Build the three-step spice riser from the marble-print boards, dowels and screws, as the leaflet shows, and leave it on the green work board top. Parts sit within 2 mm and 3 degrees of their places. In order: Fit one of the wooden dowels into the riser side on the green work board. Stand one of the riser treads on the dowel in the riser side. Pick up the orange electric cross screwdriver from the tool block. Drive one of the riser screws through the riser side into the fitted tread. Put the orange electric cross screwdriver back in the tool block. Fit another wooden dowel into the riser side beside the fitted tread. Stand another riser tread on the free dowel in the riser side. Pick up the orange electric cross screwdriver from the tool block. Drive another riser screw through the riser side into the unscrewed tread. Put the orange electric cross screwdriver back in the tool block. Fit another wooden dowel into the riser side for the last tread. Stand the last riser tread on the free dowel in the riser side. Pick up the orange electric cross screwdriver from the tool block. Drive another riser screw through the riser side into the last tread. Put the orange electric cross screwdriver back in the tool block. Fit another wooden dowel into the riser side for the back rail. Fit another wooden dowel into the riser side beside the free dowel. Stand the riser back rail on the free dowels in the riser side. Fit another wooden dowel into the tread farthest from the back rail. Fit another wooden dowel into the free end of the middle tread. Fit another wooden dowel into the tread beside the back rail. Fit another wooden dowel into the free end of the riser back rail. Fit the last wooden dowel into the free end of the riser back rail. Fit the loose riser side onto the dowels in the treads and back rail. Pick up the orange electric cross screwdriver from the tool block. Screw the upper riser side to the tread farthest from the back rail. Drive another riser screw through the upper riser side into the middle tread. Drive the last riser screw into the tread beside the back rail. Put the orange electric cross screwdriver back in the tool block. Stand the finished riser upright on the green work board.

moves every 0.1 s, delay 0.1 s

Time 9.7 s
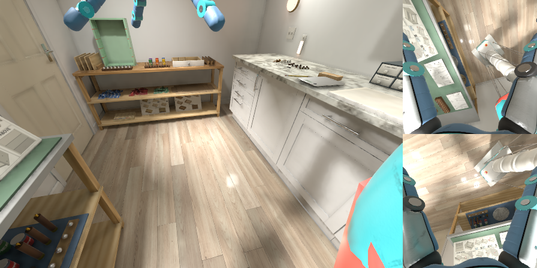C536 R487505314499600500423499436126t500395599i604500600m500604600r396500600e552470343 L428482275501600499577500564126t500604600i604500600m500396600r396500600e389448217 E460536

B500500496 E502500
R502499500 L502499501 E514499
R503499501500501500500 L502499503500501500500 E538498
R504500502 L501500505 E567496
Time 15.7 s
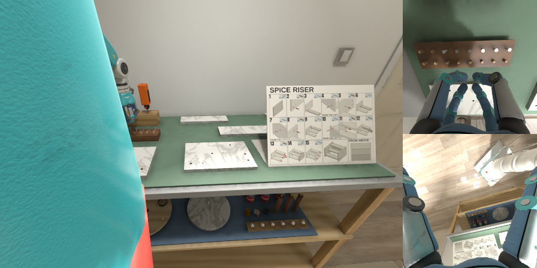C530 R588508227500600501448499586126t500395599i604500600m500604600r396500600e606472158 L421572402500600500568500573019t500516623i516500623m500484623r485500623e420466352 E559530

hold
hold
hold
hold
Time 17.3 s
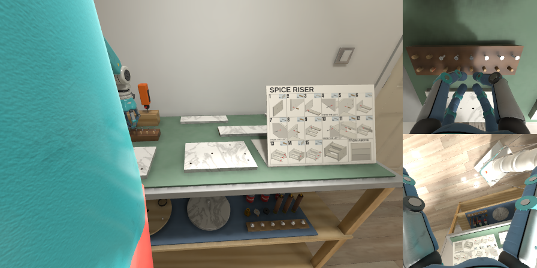C530 R588508227500600501448499586126t500395599i604500600m500604600r396500600e606472158 L421579405500600499567501575020t500516623i516500623m500483623r484500623e423474354 E559530

L500515502
L500513500
L500509500
L500506500
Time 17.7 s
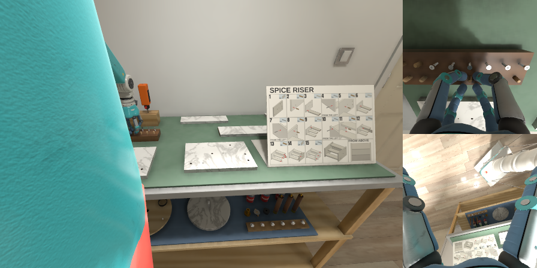C530 R588508227500600501448499586126t500395599i604500600m500604600r396500600e606472158 L422587406500600499566501575020t500516623i516500623m500483623r484500623e425483354 E559530

L499502500
L499501499
hold
Lt500501500r499500500
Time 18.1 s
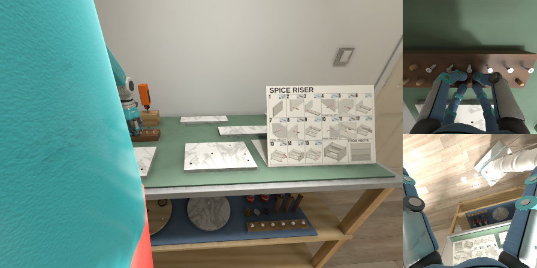C530 R588508227500600501448499586126t500395599i604500600m500604600r396500600e606472158 L422588406500600499566501575020t500516623i516500623m500483623r484500623e426485354 E559530

hold
Li501500500
L500500499
L500499499
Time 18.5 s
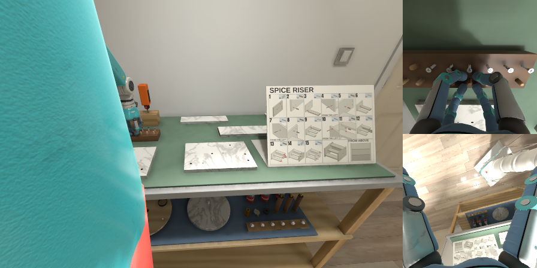C530 R588508227500600501448499586126t500395599i604500600m500604600r396500600e606472158 L422588406500600499566500575020t500516623i516500623m500484623r484500623e426485354 E559530

L500498499t500496500i496500500m500505500r504500500
hold
Lt500495500i495500500r505500500
Lt500495500i495500500m500505500r505500500
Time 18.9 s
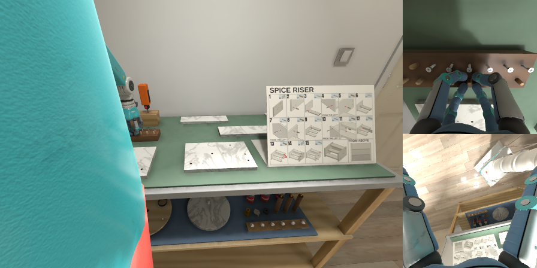C530 R588508227500600501448499586126t500395599i604500600m500604600r396500600e606472158 L422588406500600499566501575015t500514623i514500623m500486623r486500623e425484354 E559530

Lt500495500i495500500m500505500r505500500
Lt500495500i495500500m500505500r505500500
Lt500495500i494500500m500506500r505500500
Lt500499499i498500499m500502499r502500499
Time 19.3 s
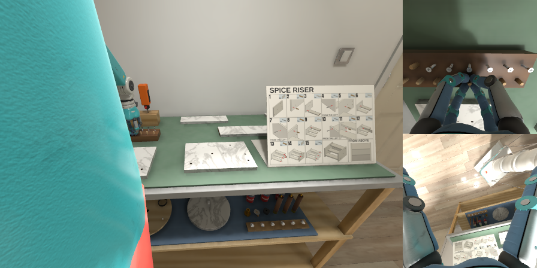C530 R588508227500600501448499586126t500395599i604500600m500604600r396500600e606472158 L422588406500600499566501575006t500509623i510500624m500490624r490500624e425484354 E559530

Lt500496497i493500496m500507496r506500496
Lt500492495i488500492m500512492r511500493
L499497500t500491495i487500492m500513492r512500493
L500494500i488500493
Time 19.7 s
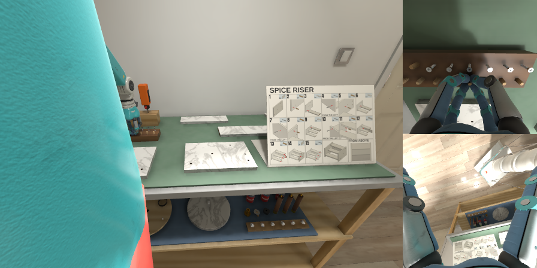C530 R588508227500600501448499586126t500395599i604500600m500604600r396500600e606472158 L422588406500600499566501575004t500508623i509500623m500491624r492500623e426484354 E559530

L500489499
L499484500
L499479500
L500474499
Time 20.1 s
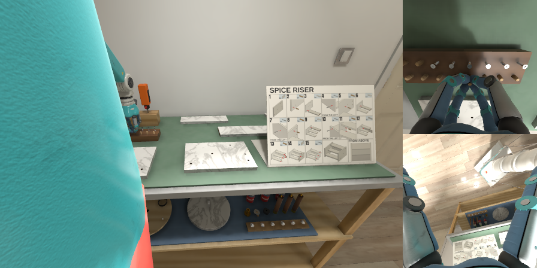C530 R588508227500600501448499586126t500395599i604500600m500604600r396500600e606472158 L422584406500600499566501575003t500508623i508500623m500492623r492500623e424480354 E559530

L500478499
L499488500
hold
hold
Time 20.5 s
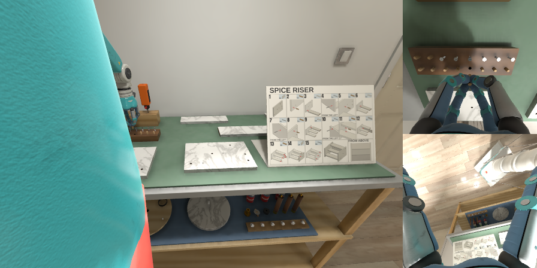C530 R588508227500600501448499586126t500395599i604500600m500604600r396500600e606472158 L422576406500600499566501575003t500508623i508500623m500492623r492500623e423473354 E559530

hold
hold
L505499496500499500500t500490494i486500492m500514491r514500492
L511500491500498500500t500485490i479500485m500522485r521500485
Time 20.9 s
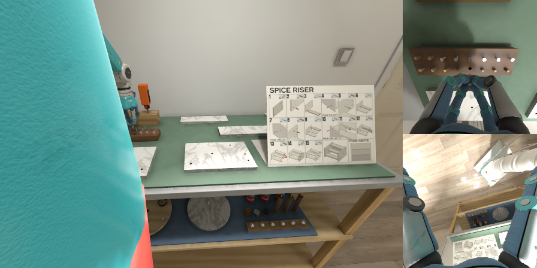C530 R588508227500600501448499586126t500395599i604500600m500604600r396500600e606472158 L422576406500600499566501575003t500508623i508500623m500492623r492500623e423473354 E559530

L521500485501496500500t500483488i476500482m500525482r524500483
L530500479501493500500
L540501472500491500500
L545502469500491500500
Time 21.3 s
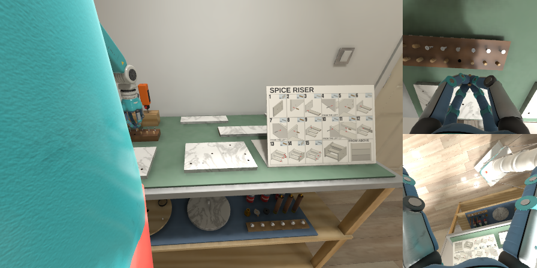C530 R588508227500600501448499586126t500395599i604500600m500604600r396500600e606472158 L431577400500600500561500579002t500507622i508500623m500492623r493500622e423468353 E559530

L547502468500490499500
L545502468500490499500
L544502469500490500500
L543502469500490500500
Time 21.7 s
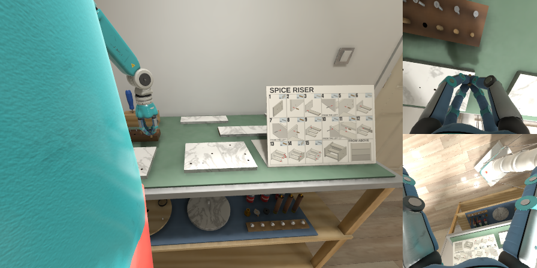C530 R588508227500600501448499586126t500395599i604500600m500604600r396500600e606472158 L450578386500600500550500587002t500507622i508500623m500492623r493500622e425465354 E559530

L543501470500490500500
L544501469500490500500
L546502468500490500500
L547502468500490500500e523512508
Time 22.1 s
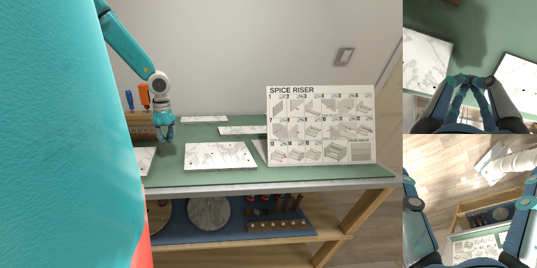C530 R588508227500600501448499586126t500395599i604500600m500604600r396500600e606472158 L469579373500600500537500593002t500507622i508500623m500492623r493500622e430467356 E559530

L542501471501491499500e523513507
L535501475500492499500e523512506
L524500482500494500500e517509504
L515500489500496500500
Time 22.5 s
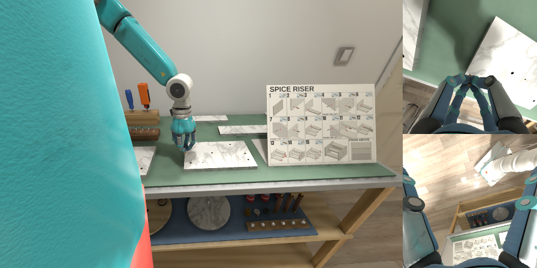C530 R588507227500600501449499586126t500395599i604500600m500604600r396500600e606472158 L487580360500600500525500597002t500507622i508500623m500492623r493500622e439472359 E559530

L506500494500498500500
hold
hold
hold
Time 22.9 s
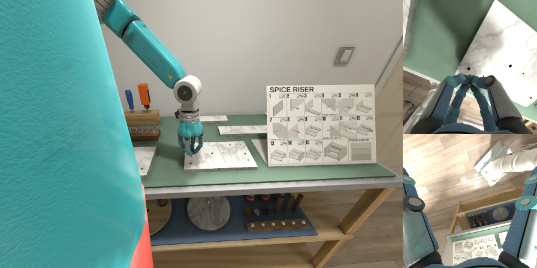C530 R588508227500600501448499586126t500395599i604500600m500604600r396500600e606472158 L492580357500600500521500598002t500507622i508500623m500492623r493500622e442474360 E559530

hold
L499501500t500482488i473500480m500528478r526500480
L499504500500500501500i473500478m500529477
L499509499499500502500t500481487r527500479
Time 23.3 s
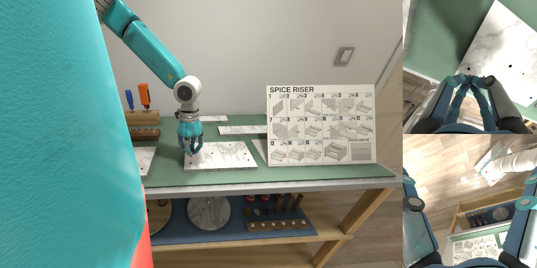C530 R588508227500600501448499586126t500395599i604500600m500604600r396500600e606472158 L492581357500600500521500598002t500507622i508500623m500492623r493500622e442474360 E559530

L499513500499500503500
L499513500499500503500
L499511500500499502500
L499508499
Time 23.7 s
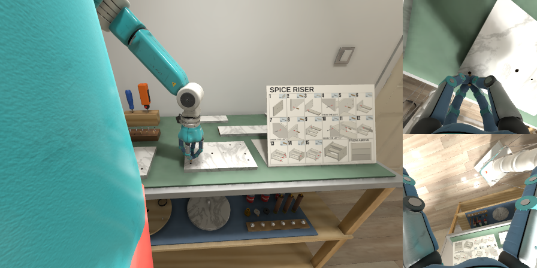C530 R588508227500600501448499586126t500395599i604500600m500604600r396500600e606472158 L491586357496600499521502598002t500507622i508500622m500492623r493500622e445478360 E559530

L499506499500500501500
L499504500
L500502500
hold
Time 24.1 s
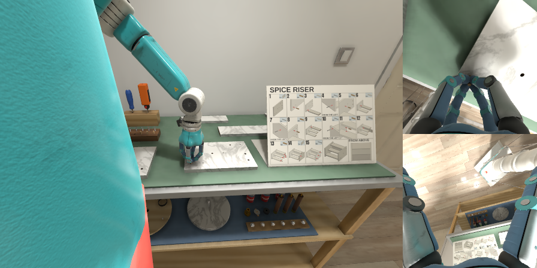C530 R588508227500600501448499586126t500395599i604500600m500604600r396500600e606472158 L491589357495600499521502598002t500507622i508500622m500492623r493500622e447480360 E559530

hold
L499504499t500473477i462500462m500538461r536500465
L499507499t500467467i458500446m500543445r541500449
L499508500t500467466i457500445m500543444r541500448
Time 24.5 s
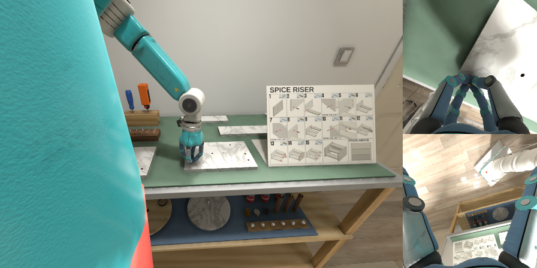C530 R588508227500600501448499586126t500395599i604500600m500604600r396500600e606472158 L491589357495600499521502598001t500507622i508500622m500492622r493500622e447481360 E559530

L499509499i457500444m500543443
L499510499t500468468
L498511499r539500450
Lt500470471i454500442m500542444r537500455
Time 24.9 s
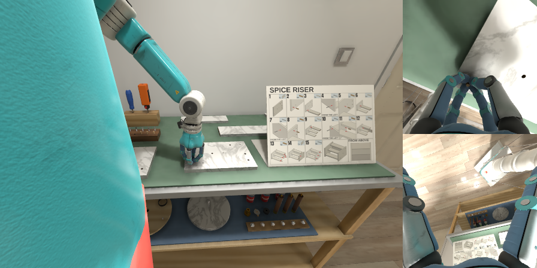C530 R588508227500600501448499586126t500395599i604500600m500604600r396500600e606472158 L492591357495600499521502598000t500504620i511500623m500493622r497500619e448482360 E559530

L496508499t500469469m500542445r537500450
hold
hold
L496503499t500469468
L496499499t500474478i459500460m500537462r533500465
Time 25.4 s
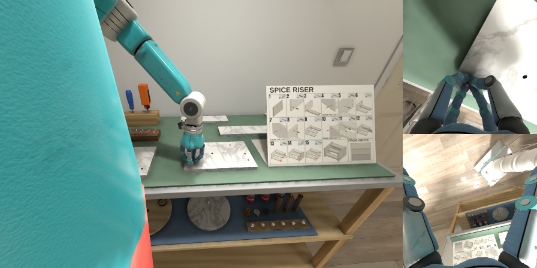C530 R588508227500600501448499586126t500395599i604500600m500604600r396500600e606472158 L492591357495600499521502598000t500505621i511500623m500493622r497500620e448483360 E559530

L496499500t500490493i482500490m500516490r514500490
L497499500t500500499i501500500m500499500r500500501
Lt500501500i502500500m500498500r499500500
Lt500502499i502500499m500497499r498500499
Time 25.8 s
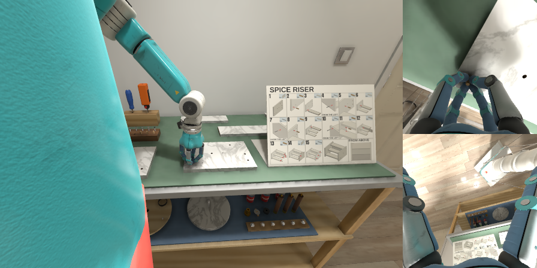C530 R588507227500600501448499586126t500395599i604500600m500604600r396500600e606472158 L491591357495600499521502598002t500507621i513500624m500492623r495500621e448482360 E559530

Lt500503499i502500499m500496499r496500499
Lt500507500i503500499m500493500r491500501
Lt500506502m500493501r489500503
Lt500505502m500495501r492500503
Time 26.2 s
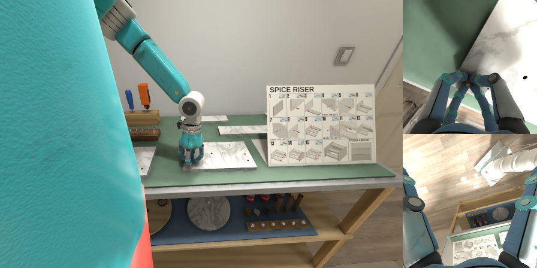C530 R588507227500600501448499586126t500395599i604500600m500604600r396500600e606472158 L491591357495600499521502598012t500512621i515500623m500487622r490500620e447482360 E559530

Lm500498501
Lt500502501
hold
L500498499
L500494499
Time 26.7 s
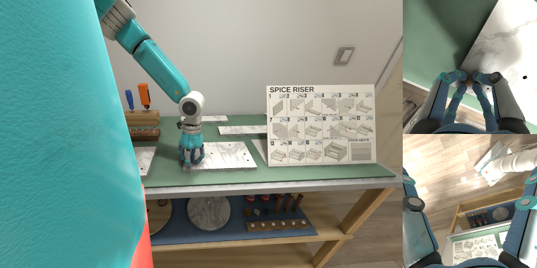C530 R588507227500600501448499586126t500395599i604500600m500604600r396500600e606472158 L491591357495600499521502598020t500516623i517500623m500483623r484500623e447482360 E559530

L500489498
L502485491
L504484481
L507487467
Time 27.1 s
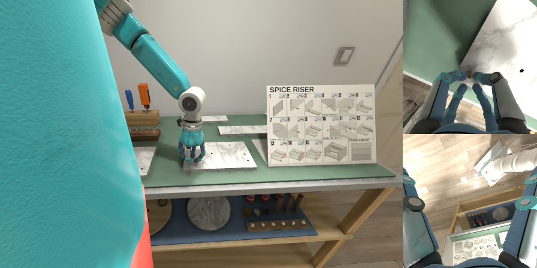C530 R588507227500600501448499586126t500395599i604500600m500604600r396500600e606472158 L492587354495600499521502598020t500517623i517500623m500483623r484500623e446480360 E559530

L510493455e510504501
L513497446e517511501
L514498445500500499500e520516500
L513499447
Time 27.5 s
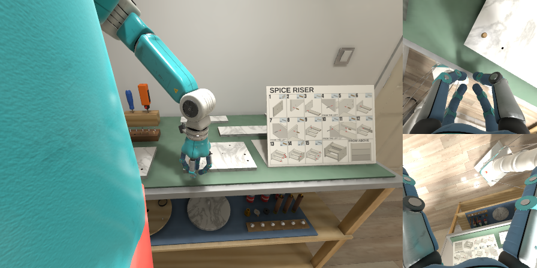C530 R588508227500600501448499586126t500395599i604500600m500604600r396500600e606472158 L496584334495600499521502598020t500517623i517500623m500483623r484500623e450482360 E559530

L511499452
L507499464
L504499478
L502499490
